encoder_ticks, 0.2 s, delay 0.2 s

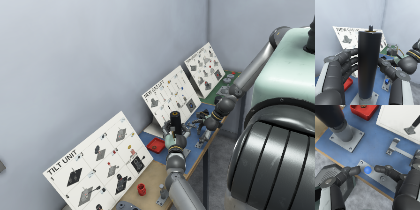R joints 66 72 -121 108 -3 -14 161, 456 -305 46, 47 34 -82, 59 -81 0, 29, tips 0 -24 129, 23 103 129, 0 23 131, -23 102 129. L joints 2 5 -34 90 -25 3 94, 507 -175 196, 51 -86 0, -86 -51 0, 42, tips 0 31 144, 23 -28 146, 0 -29 146, -23 -28 146. Torso joints 825. Base. Camera 71 464 828, 53 -65 -54, -81 -57 -12
2795,2864,672,3282,2018,1894,3878,29,0,-24,129,23,103,129,0,23,131,-23,102,129,2075,2104,1661,3074,1763,2083,3123,42,0,31,144,23,-28,146,0,-29,146,-23,-28,146,825,0,0,2048

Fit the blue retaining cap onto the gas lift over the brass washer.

2742,2853,716,3260,2024,1897,3864,29,0,-25,129,23,103,129,0,23,131,-23,103,129,2075,2105,1661,3076,1763,2082,3122,28,0,-10,125,23,-3,138,0,-5,139,-23,-3,137,824,0,0,2048
